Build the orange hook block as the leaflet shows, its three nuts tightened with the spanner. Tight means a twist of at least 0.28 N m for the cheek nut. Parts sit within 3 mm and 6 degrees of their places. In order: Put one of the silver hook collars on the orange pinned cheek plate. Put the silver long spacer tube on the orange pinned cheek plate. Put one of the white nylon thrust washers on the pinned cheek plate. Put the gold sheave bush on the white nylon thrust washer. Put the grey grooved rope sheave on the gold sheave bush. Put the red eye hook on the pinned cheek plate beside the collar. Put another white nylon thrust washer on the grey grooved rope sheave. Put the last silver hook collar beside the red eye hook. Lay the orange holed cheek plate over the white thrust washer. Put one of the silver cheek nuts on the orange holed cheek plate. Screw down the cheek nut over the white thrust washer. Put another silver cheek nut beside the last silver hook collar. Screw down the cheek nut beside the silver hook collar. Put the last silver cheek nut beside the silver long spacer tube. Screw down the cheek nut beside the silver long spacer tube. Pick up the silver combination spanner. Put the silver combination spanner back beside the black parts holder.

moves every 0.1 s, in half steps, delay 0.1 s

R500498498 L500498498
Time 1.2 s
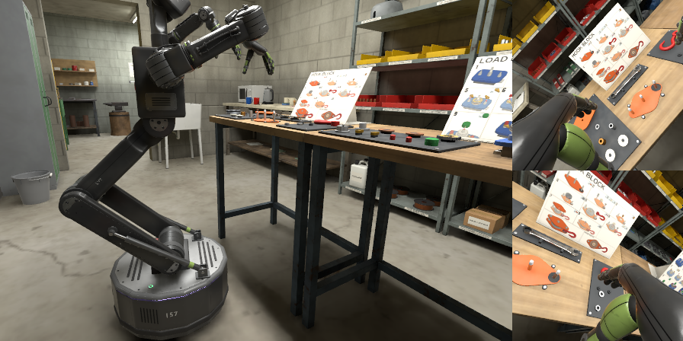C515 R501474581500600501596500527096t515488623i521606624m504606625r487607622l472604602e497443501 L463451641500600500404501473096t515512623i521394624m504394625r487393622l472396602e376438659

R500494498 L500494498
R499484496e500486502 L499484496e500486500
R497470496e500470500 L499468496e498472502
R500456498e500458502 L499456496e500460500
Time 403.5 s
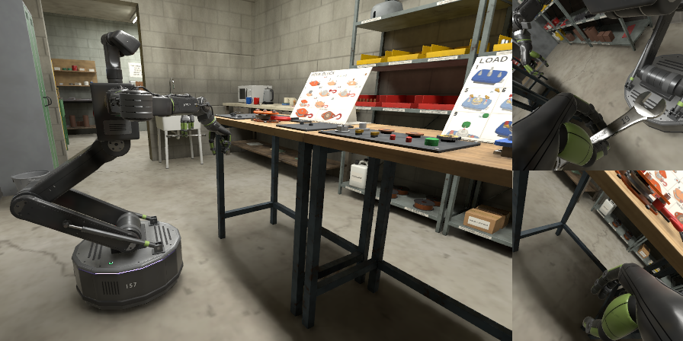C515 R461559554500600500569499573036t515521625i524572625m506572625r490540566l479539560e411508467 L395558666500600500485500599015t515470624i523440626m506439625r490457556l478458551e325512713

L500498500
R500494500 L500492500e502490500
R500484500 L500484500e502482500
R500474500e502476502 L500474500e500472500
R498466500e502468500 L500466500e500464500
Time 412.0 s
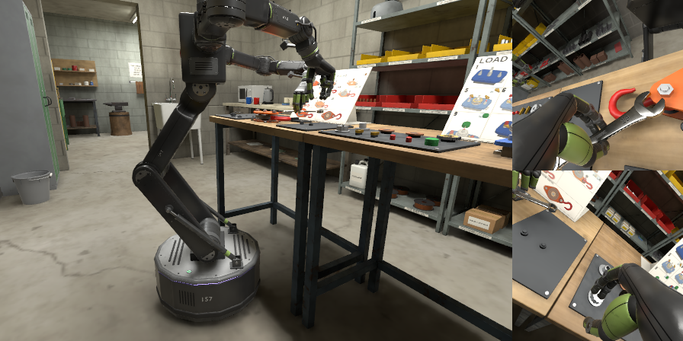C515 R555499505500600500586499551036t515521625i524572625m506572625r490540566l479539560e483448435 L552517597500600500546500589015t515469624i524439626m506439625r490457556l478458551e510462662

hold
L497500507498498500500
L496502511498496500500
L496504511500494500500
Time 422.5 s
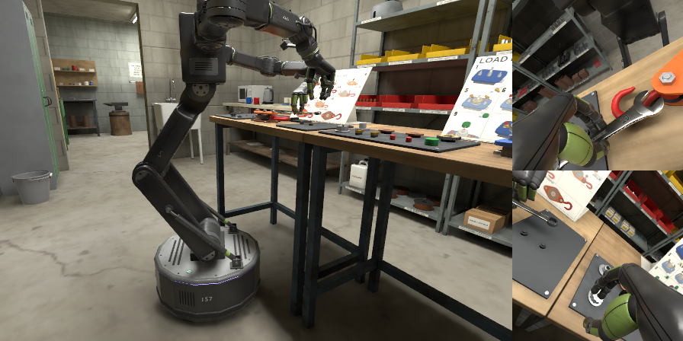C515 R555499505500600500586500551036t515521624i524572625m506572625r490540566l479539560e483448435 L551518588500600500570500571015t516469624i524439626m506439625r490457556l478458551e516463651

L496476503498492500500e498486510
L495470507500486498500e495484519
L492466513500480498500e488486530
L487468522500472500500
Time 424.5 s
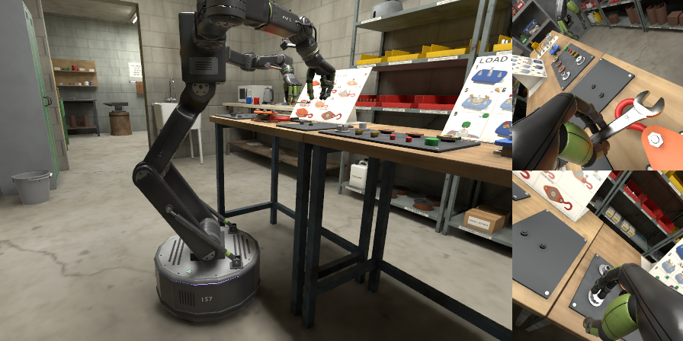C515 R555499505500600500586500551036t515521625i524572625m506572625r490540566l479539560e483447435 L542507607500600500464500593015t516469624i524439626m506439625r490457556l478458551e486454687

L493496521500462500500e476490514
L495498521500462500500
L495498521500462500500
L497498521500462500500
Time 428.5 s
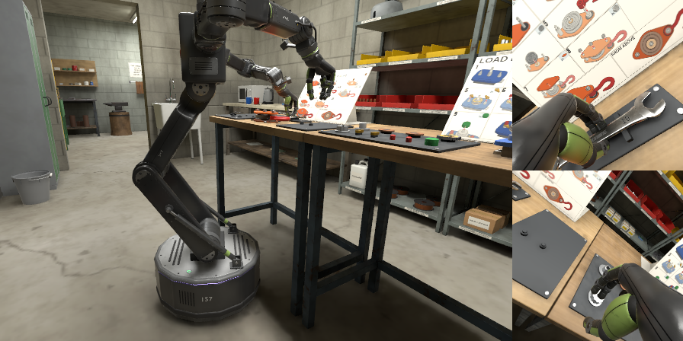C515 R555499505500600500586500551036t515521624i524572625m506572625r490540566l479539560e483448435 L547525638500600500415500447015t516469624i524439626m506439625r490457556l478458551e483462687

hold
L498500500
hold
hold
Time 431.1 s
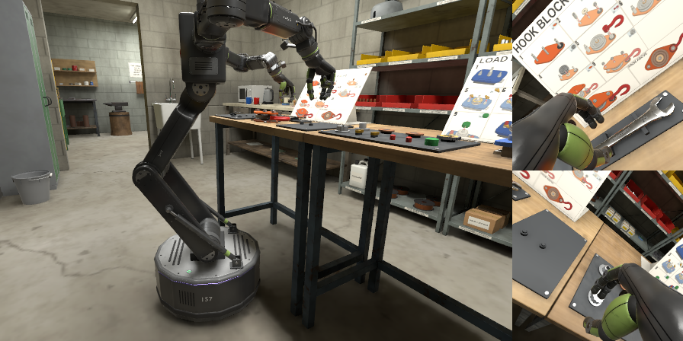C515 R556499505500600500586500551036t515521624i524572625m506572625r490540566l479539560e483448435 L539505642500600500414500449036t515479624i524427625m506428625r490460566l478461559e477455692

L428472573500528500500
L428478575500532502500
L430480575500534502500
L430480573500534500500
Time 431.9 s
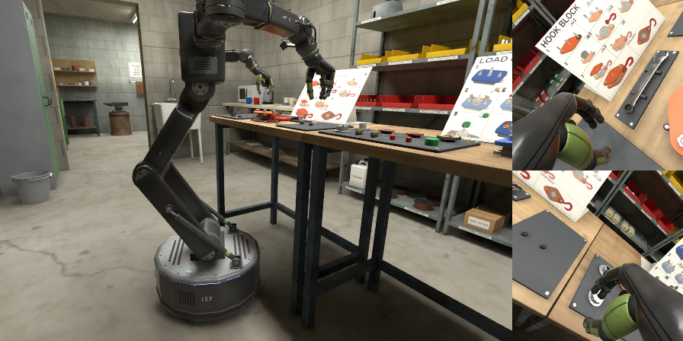C515 R555499505500600500586499551036t515521625i524572625m506572625r490540566l479539560e484447435 L509495673501600500400501491036t515479624i524427625m506428625r490460566l478461559e415445693

L463488540500514500500
L477492526500508500500
L490496512
hold
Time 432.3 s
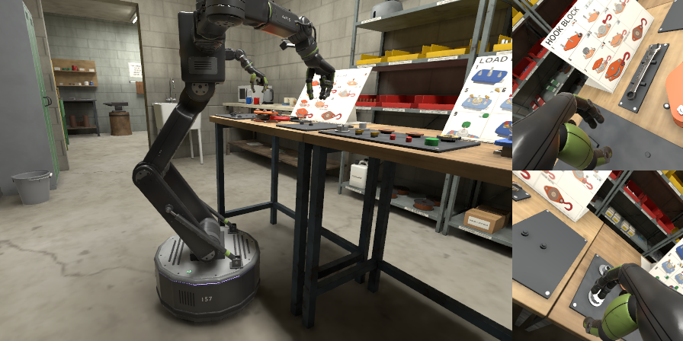C515 R555499505500600500586499551036t515521624i524572625m506572625r490540566l479539560e484447435 L502493680501600500400501499036t515479624i524427625m506428625r490460566l478461559e403443687

hold
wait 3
L502500498
hold
hold
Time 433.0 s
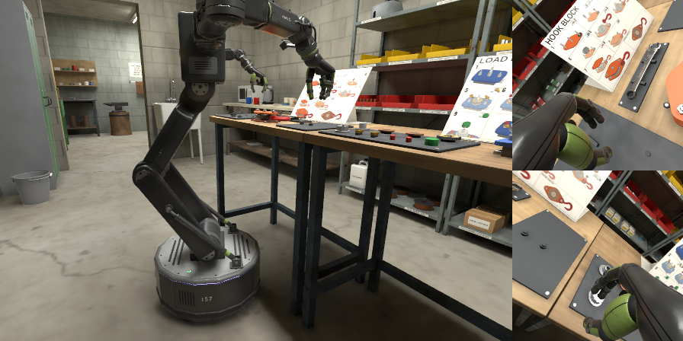C515 R555499505501600500586499551036t515521625i524572625m506572625r490540566l479539560e484447435 L502493680500600500400500499036t515479624i524427625m506428625r490460566l478461559e403443687

hold
hold
hold
hold
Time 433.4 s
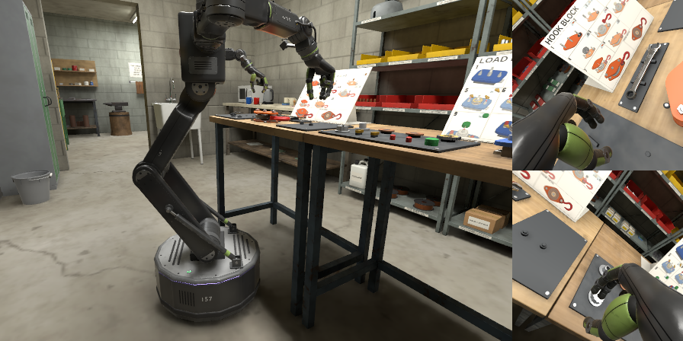C515 R555499505500600500586499551036t515521625i524572625m506572625r490540566l479539560e484447435 L502493680500600500400500499036t515479624i524427625m506428625r490460566l478461559e403443687

hold
hold
hold
hold
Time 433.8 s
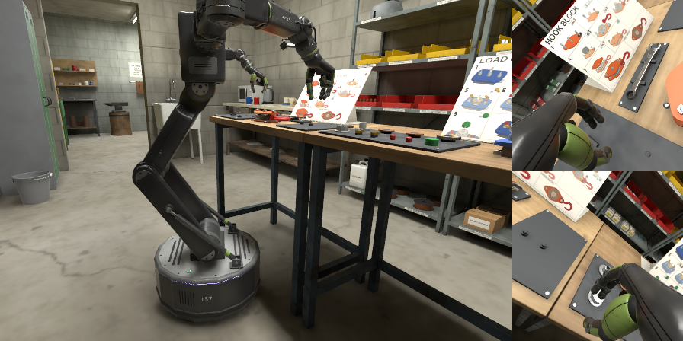C515 R555499505500600500586499551036t515521624i524572625m506572625r490540566l479539560e484447435 L502493680500600500400500499036t515479624i524427625m506428625r490460566l478461559e403443687

done
